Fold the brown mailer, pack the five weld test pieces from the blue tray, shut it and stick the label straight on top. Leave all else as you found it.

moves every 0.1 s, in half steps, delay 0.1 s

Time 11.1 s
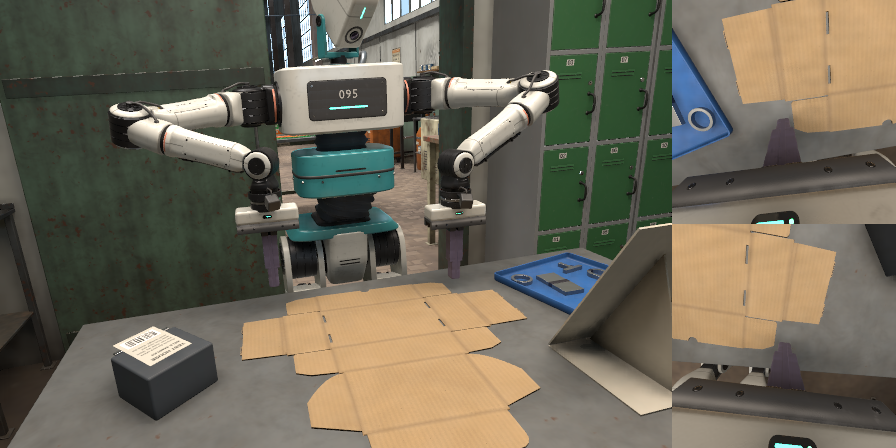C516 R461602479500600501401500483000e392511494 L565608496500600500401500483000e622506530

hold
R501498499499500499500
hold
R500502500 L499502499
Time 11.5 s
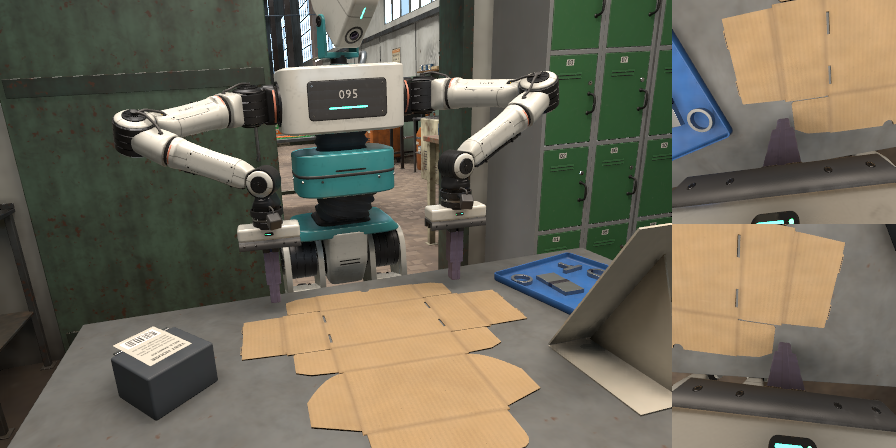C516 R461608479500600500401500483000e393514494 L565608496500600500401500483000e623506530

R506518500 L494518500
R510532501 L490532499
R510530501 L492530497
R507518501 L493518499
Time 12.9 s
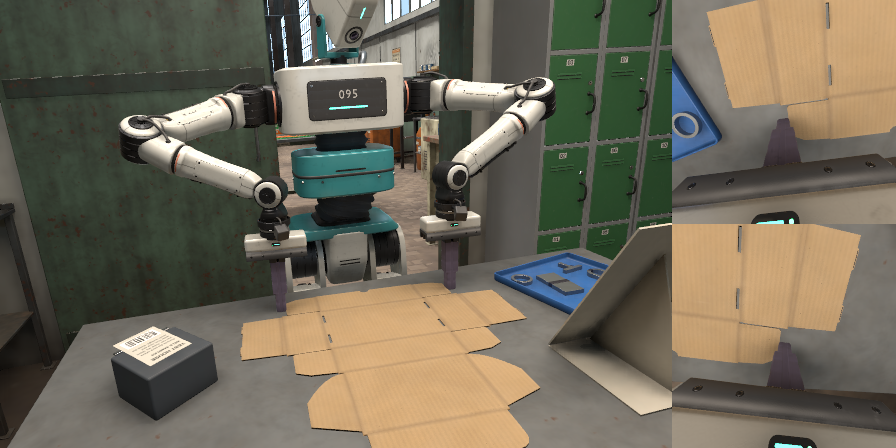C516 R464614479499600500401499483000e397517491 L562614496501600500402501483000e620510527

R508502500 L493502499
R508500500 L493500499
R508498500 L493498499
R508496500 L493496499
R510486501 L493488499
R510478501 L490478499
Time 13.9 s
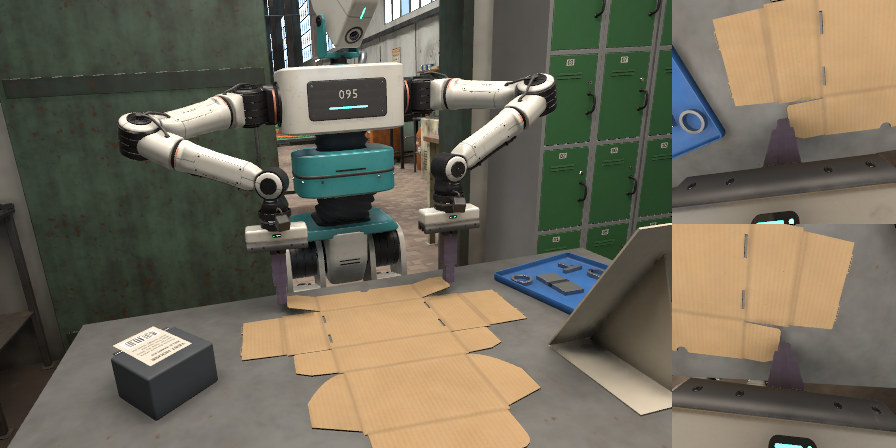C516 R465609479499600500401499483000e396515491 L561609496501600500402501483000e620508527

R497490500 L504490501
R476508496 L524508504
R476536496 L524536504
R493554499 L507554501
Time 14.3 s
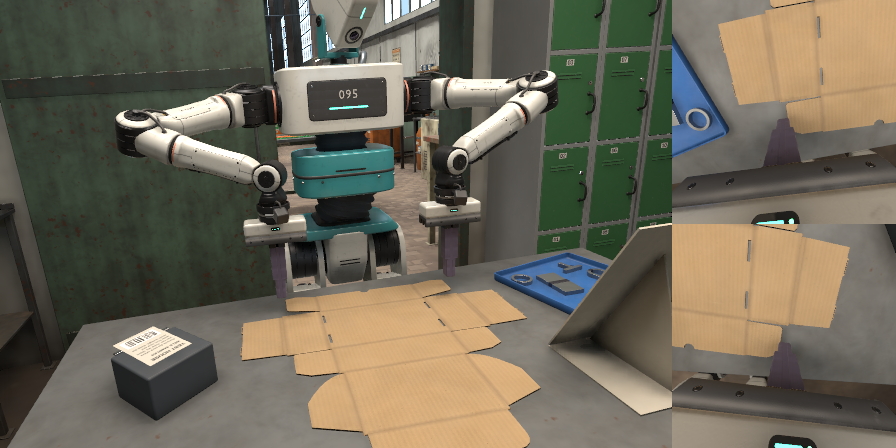C516 R464606479500600500401500483000e394514493 L563606496500600500401500483000e622506529

R507542501 L492542497
R516516504 L484516496e487506484
R514492503500500494500e500494497 L486492497497500506500e499492499
R514480503503500486500 L487482499499500513500
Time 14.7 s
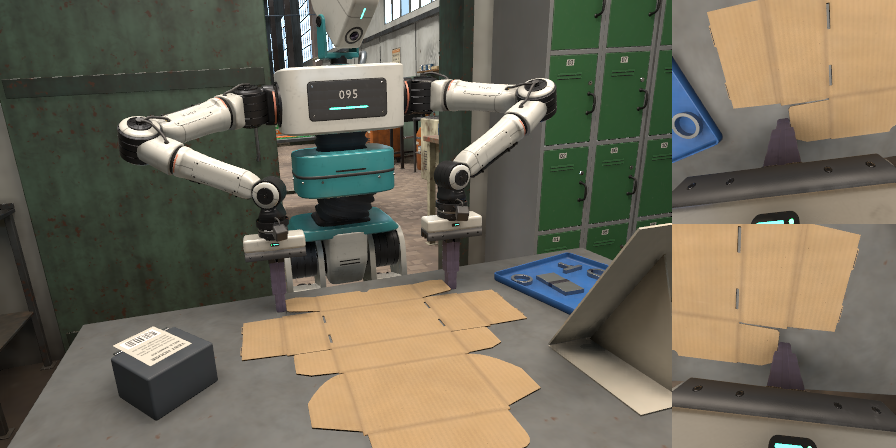C516 R464614479500600500401500483000e396518492 L562614496500600500401500483000e620510527

R520470503504500476500 L482472496497500523500
R525468506504500470500 L473466496494500531500
R538468507506500466500 L462466493493500533500
R549470510506500466500 L451470493493500533500
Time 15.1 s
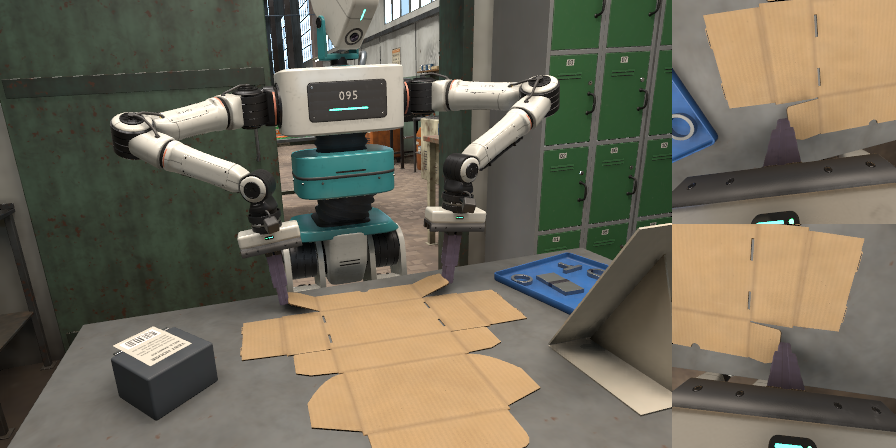C516 R466609479514599502402514483000e390515497 L560609495486599498403486483000e625509534

R562472512506500469500 L438472488494500531500
R562478509504500476500 L439478487494500525500
R561484510503500483500 L439484487496500518500
R559496511501500487500 L438498491499500513500
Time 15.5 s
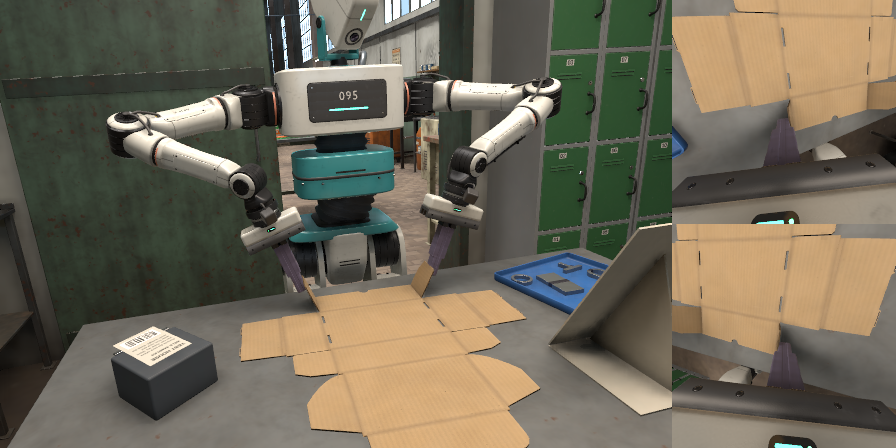C516 R478603481535594506408535484000e387515500 L549603493465594494408465484000e628510538

R559512509 L441512489
R554524509 L448524490e465516456
R545530509 L456532493e469516463
R534534506 L466534494e473522473
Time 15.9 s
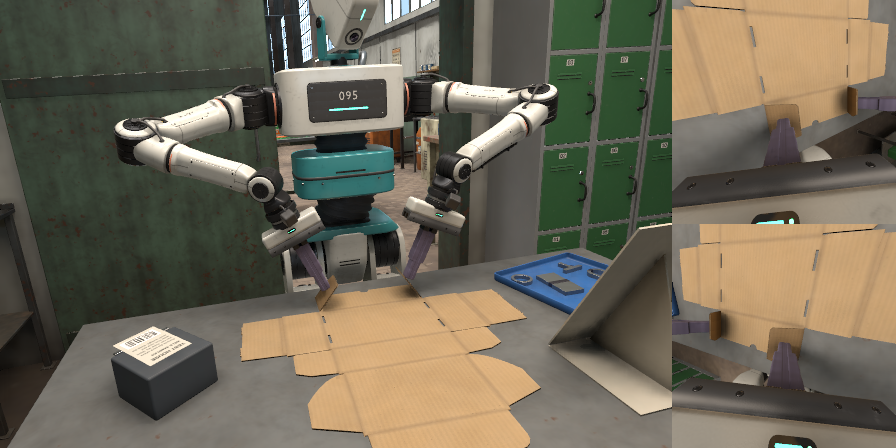C516 R490605483540592507410540484000e394519494 L536605491460592494410460484000e622514530

R521532504 L477532497e483518483
R514526503e516510490 L486526497
R507516501 L493516499
R503504500500500500500 L497504500
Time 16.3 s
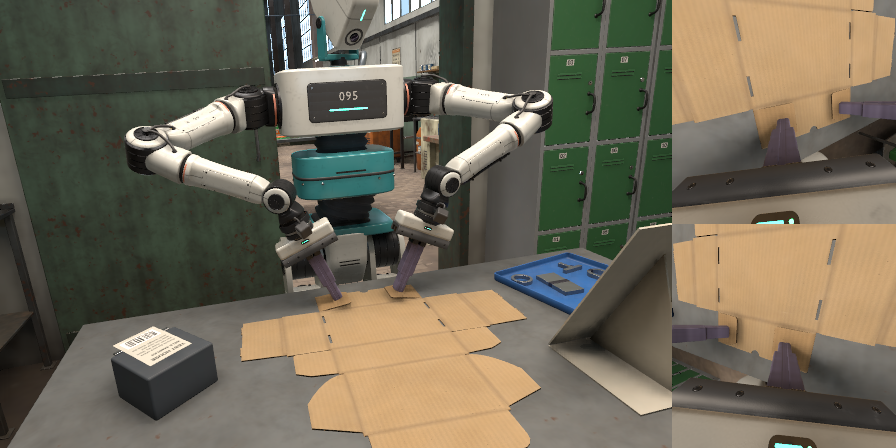C516 R496611484540592507410540484000e400522490 L530611490460592493410460484000e618517525

R493474499500500506500 L507474501501500493500
R480440497499500513500 L520440503503500486500
R462422493497500520500 L538422507504500482500
R446426489496500521500 L554426509503500480500
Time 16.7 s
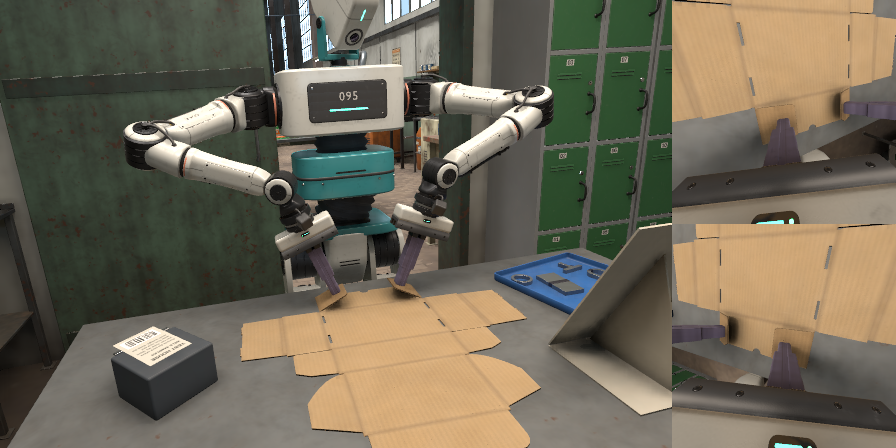C516 R494605484535593506408536484000e399519489 L532605490465594494408465484000e618513525

R435442472491500517500 L571442497497500480500
R428462453487502513500 L582460480492498483500
R442484431486502511500 L578484454490498487500
R461502409484502510500e499488501 L568504430490498487500e499488501
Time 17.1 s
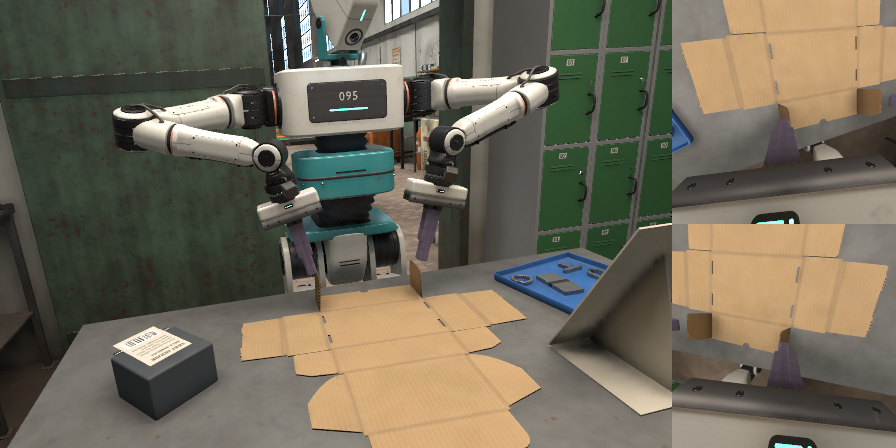C516 R480592478523597500404523483000e393511493 L547592489479597491404478484000e623503530

R471512399484502510500e510492490 L562514415489498486500
R475514398484502510500e520496483 L558514414489498486500
R478516401484502510500 L557514415489498486500
R479518400483502508500 L555516414487498484500
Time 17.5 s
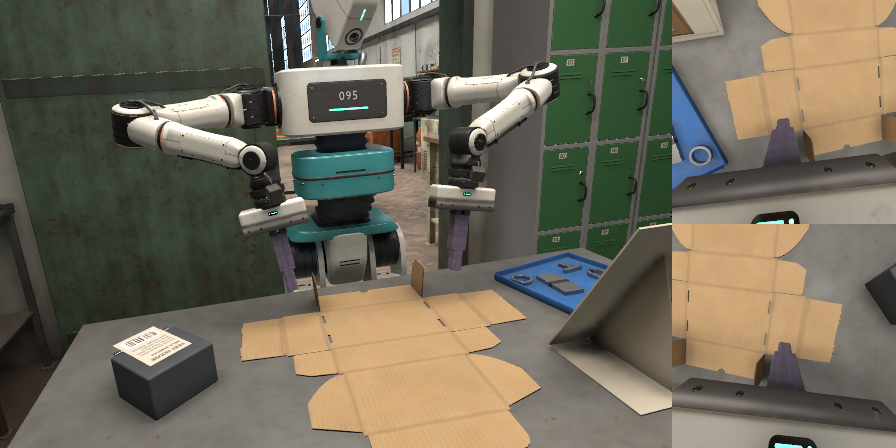C516 R473594457516598488403514482000e395509492 L561594472488598483402486484000e622502529

R483526401483502508500 L550526414487498484500
R490536405483502508500 L541538414487498487500
R502550411483502508500 L530550414487498487500
R507556422483502508500 L520556424487498487500
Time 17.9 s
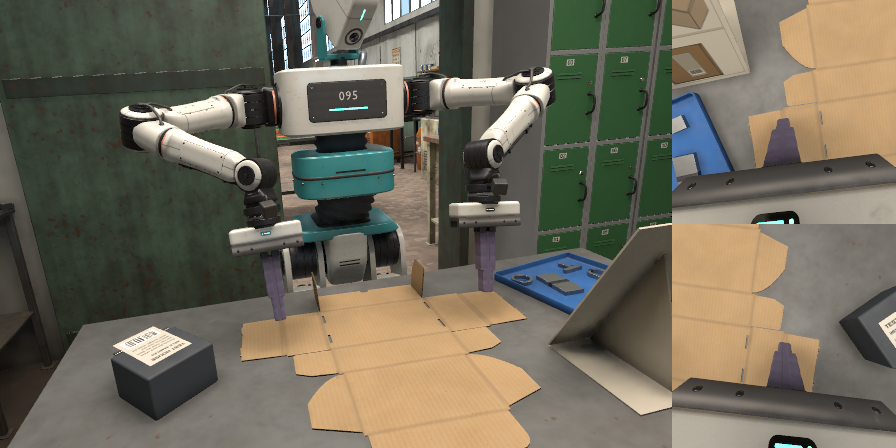C516 R469600436509597477402505482000e401511487 L572600453499597475402495483000e617505523

R507536453 L510536453492500491500
R503512486496500501500 L501512484496500496500
R500500500
hold
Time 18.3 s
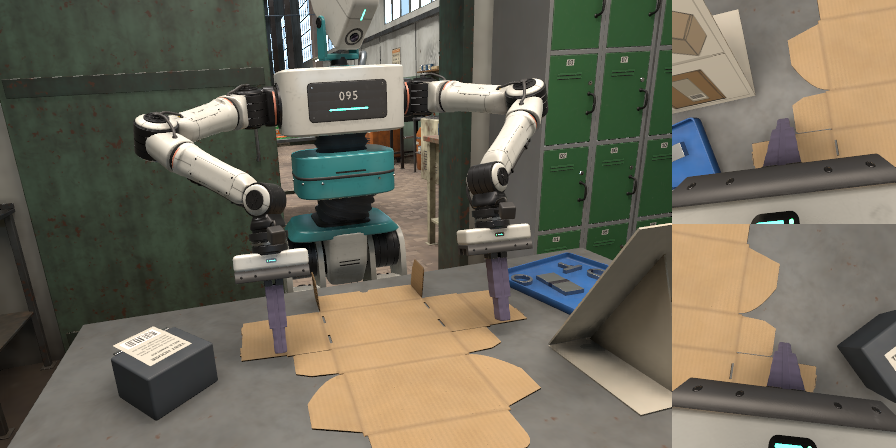C516 R470607425505595470401500483000e408516483 L575607443505595470401500483000e610510518

R501504499 L499504499
R507518499 L494518497
R510532499 L489532497
R508532497 L490532499
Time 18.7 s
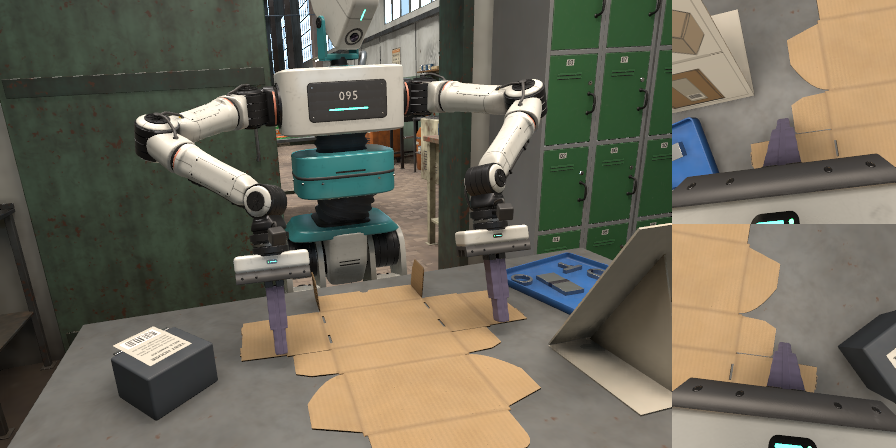C516 R471609425505595470401500483000e409516483 L574609442505595470401500483000e610511517

R507520499 L494520497
R507508501 L493508499
R510502501 L492504500
R511502503 L490504499
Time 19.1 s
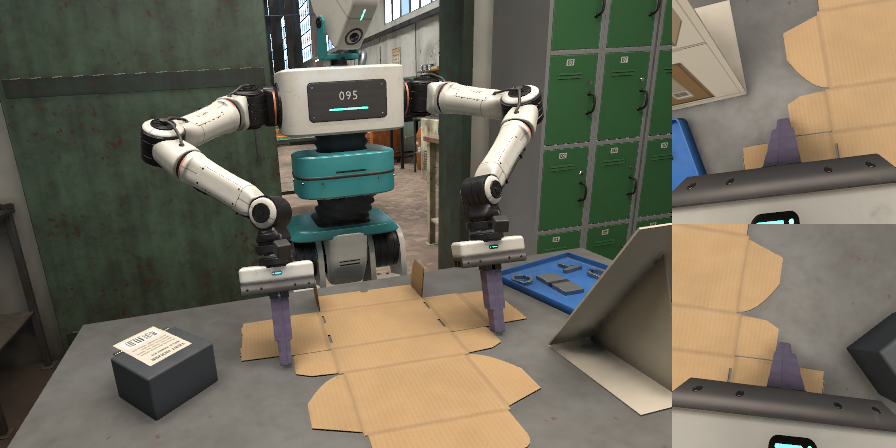C516 R472613424505595469401500483000e411519482 L572613442506595470401500483000e607514516

R511502503 L490502499
R507500501
L490500499
R507498501
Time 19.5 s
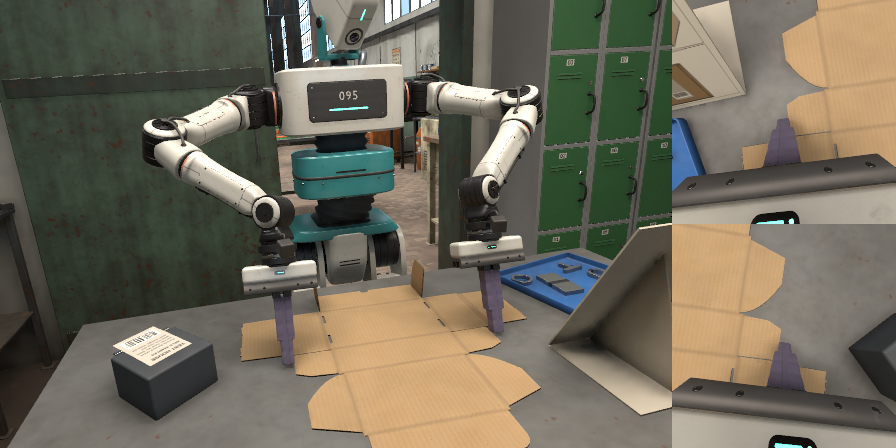C516 R473613425505595469401499483000e412519482 L572613442506595470402501483000e607514516

R507496501 L490496499
R507488501 L490488499
R510478501 L490478499
R513470501 L487472499
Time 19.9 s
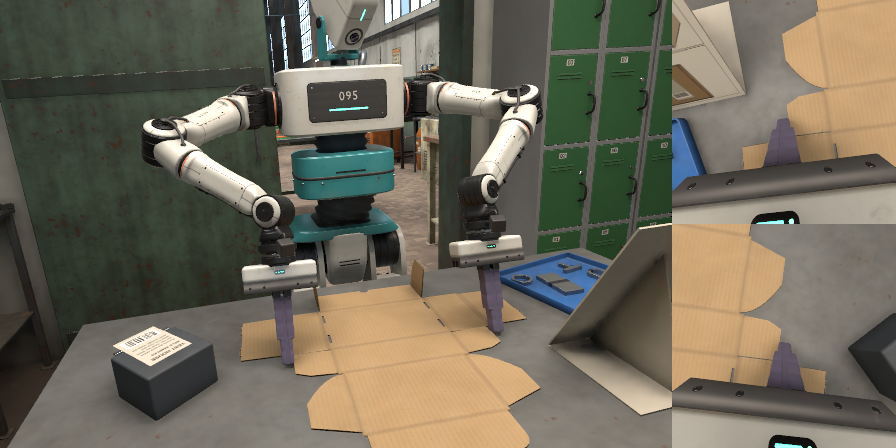C516 R473613425504595470401499483000e412518482 L572612442507595470402501483000e607513515

R514468503 L483468497e500478497
R518468504e500480497 L482468496
R517472503 L483472497500500503500
R496488499 L504488501
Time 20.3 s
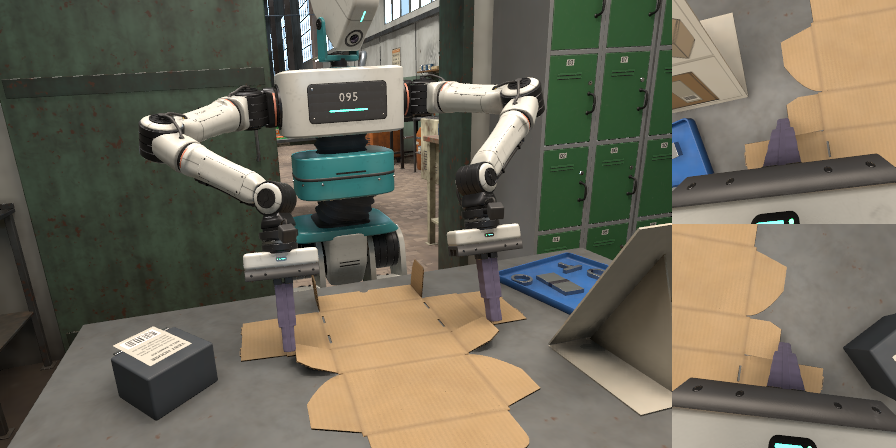C516 R475606425504595469401499483000e411515481 L570606442507595470402501483000e607509515

R473510496 L525510506
R476536496 L524536504
R493554499 L507554501
R510542501 L490542499
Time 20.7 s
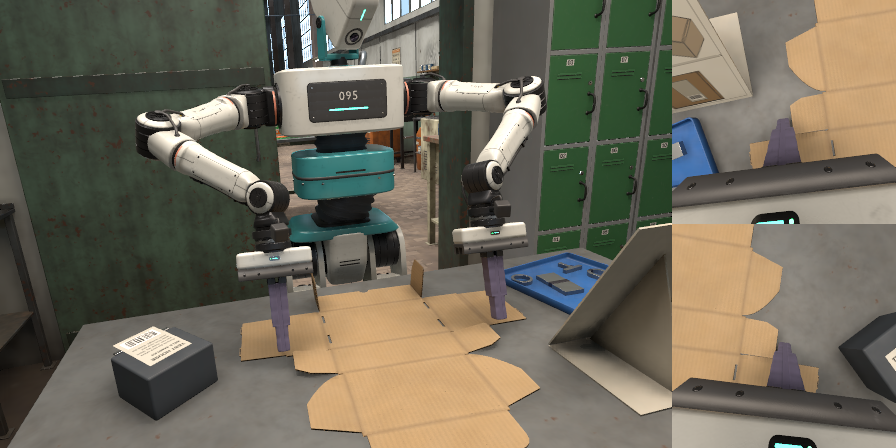C516 R472608424505595470401500483000e410516482 L573608442506595470402500482000e609510517

R516514501 L484514496499500501500
R514492503500500494500 L484492496497500506500
R511482503501500487500 L489482497499500513500
R518472504503498477500 L482472496496500524500
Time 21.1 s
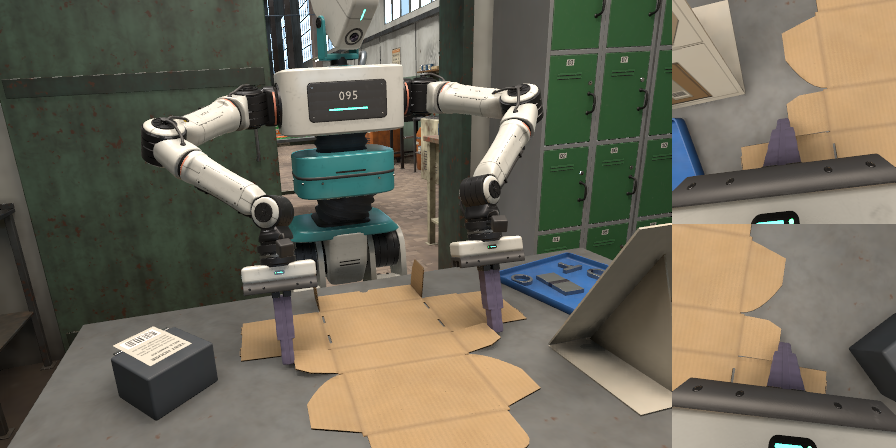C516 R473613425506595470401501483000e411518482 L571613442504595469402499482000e607513516

R525466506506498469500 L473466496493500530500
R538468507507500467500 L462466493493500533500
R549470510507500467500 L449470491493502533500
R562472512506498469500 L438474488494502531500
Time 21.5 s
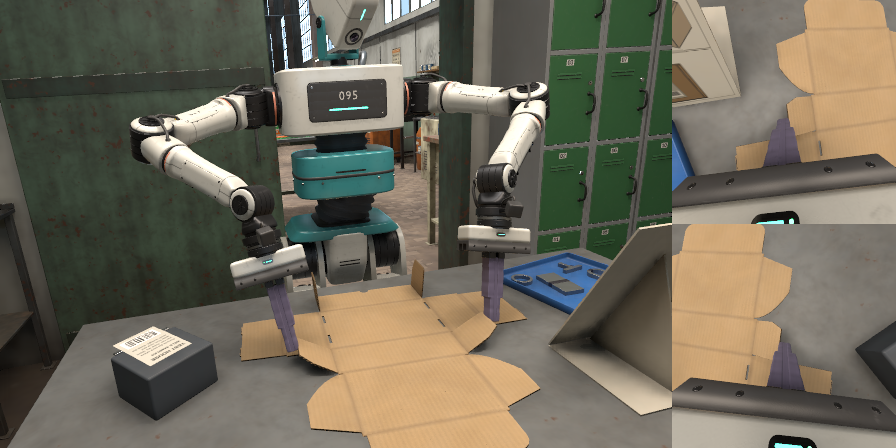C516 R477606425524593473403520484000e404517486 L568606441487593466404480482000e614512521

R562480512504500476500 L441480489497500525500
R562486512501500482500 L439484487496500518500
R562496512501500487500 L438496488497500511500
R558512510501500493500 L442512490
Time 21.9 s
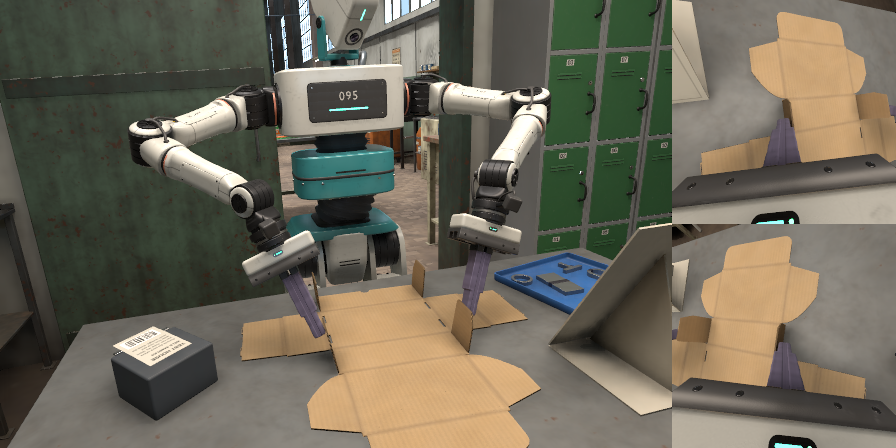C516 R490601428541588476409538484000e405519486 L555602439469588463409462484000e614515522

R555524510e538510482 L445524490
R544532510 L455532494
R534532506 L466534494
R521532504 L479532496
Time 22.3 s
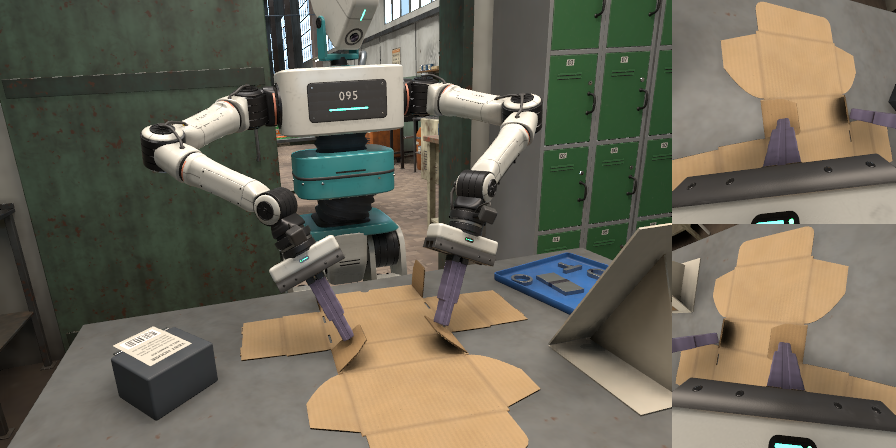C516 R502606430544587476410541484000e412522482 L543606437468587463410460484000e607519517

R513526501 L487526499
R507518501 L493516499
R501504501 L497504500
R492474500500500508500 L507474501503500494500
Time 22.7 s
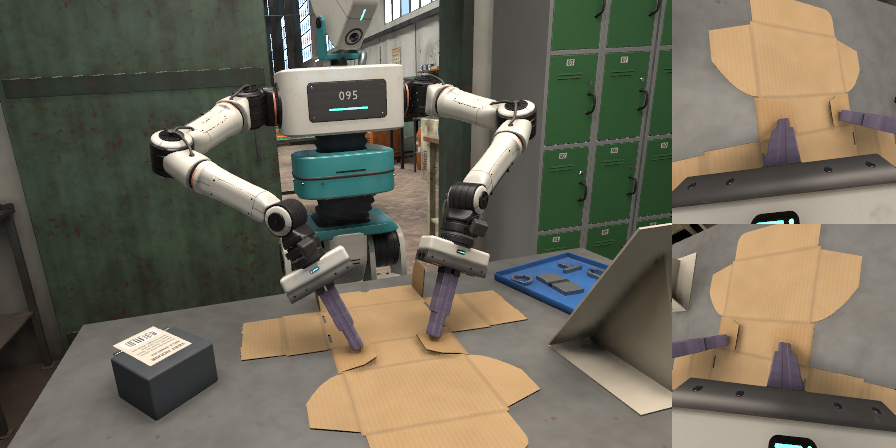C516 R505611430543587476410541484000e416524482 L540611436468587463410460484000e604522515

R479440499499500516500 L518440504503500486500
R460420491496500518500 L538420507503500480500e514430500
R446424491497498520500 L552424513504500479500
R431446493503498520500 L569446519510502484500
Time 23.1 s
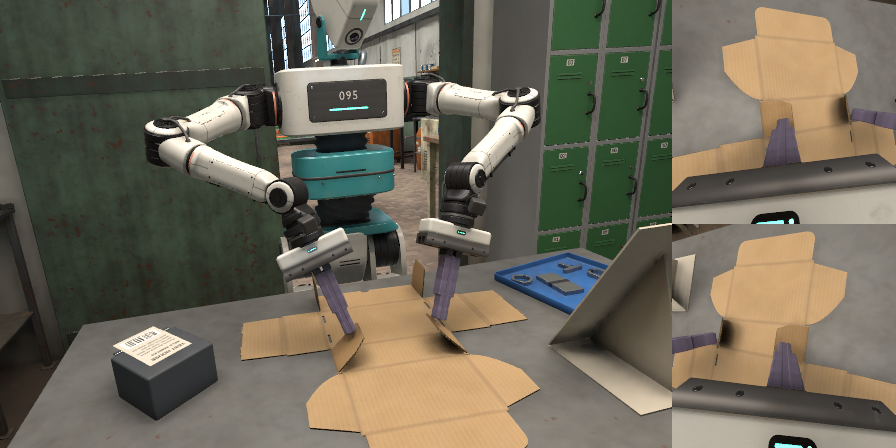C516 R500600430535590474407532484000e413517481 L544600437476590464407468483000e606512515

R415468500508498517500 L581470530514502489500
R409486511511498514500 L582486543516502490500
R408500524513498513500 L576500554517502492500
R409510531514498514500 L573510562517502492500
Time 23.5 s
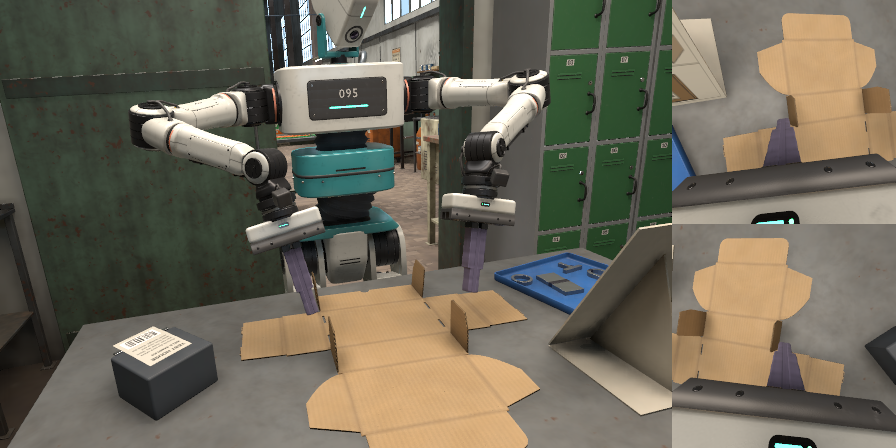C516 R483592430524595479404520483000e406510484 L561592444485595472404480482000e613505520

R412514534513498516500 L572514564517502492500
R411516535511498514500 L572516564516502490500
R411516535511498514500 L569516564516502490500
R412524534511500514500 L568522562517502492500
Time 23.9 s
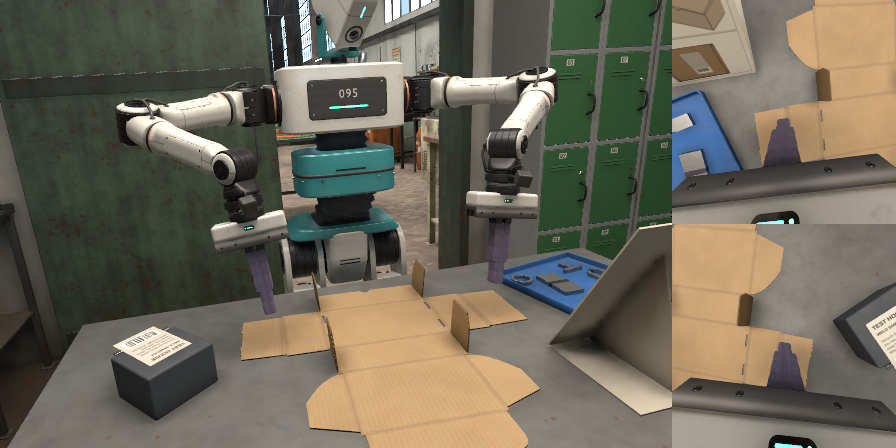C516 R463594437514598488402512483000e396509490 L577594457491598484402488482000e621504528

R419534532511500514500e484504513 L565534560517502492500e517500523
R436556527513498516500e496514504 L552556547516500490500
R453568518511498514500e509524494 L537568531514500492500
R475548508e510516493 L518548518511502494500
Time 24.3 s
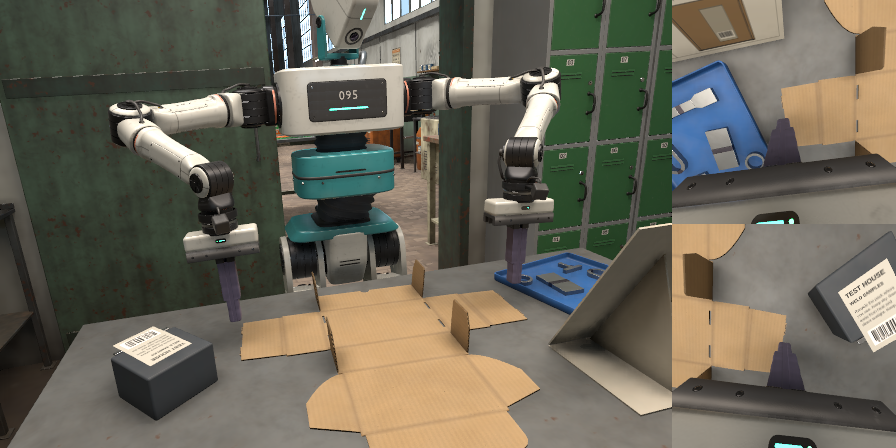C516 R446602444504600497401503483000e392510494 L591602470497600495402497482000e625505533

R493516501e503502497 L506516506
R499500501500500500500
L500500500
R503502500 L499502499
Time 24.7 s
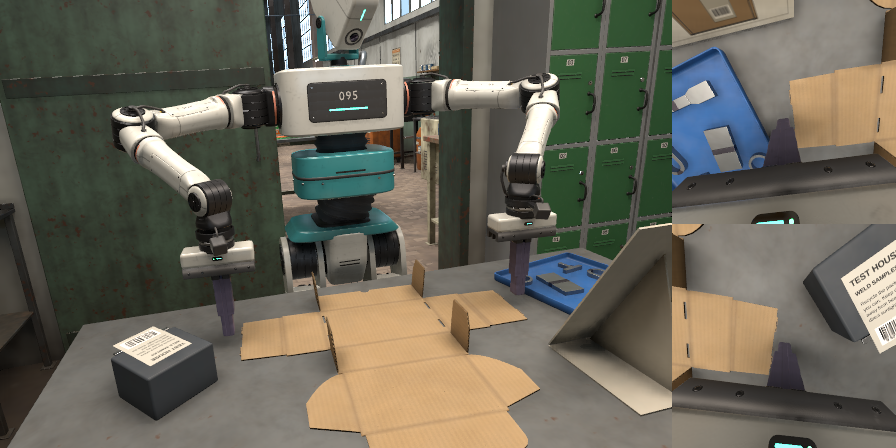C516 R442608446500600500402500483000e393512494 L593608472500600500402500483000e624508532

R506518503 L496518496
R510534507500502500500 L492534494500502500500
R508532506 L492532494
R507518501 L493520496
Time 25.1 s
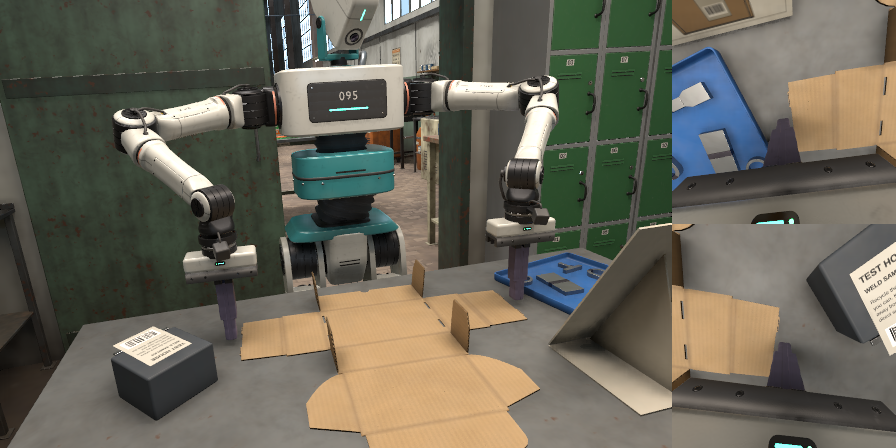C516 R444612446500600500401500483000e394513493 L592612472500600500401500483000e623510530

R507508501 L493508499
R507504501 L492504500
R507502501 L489504500
R510502501 L487502499
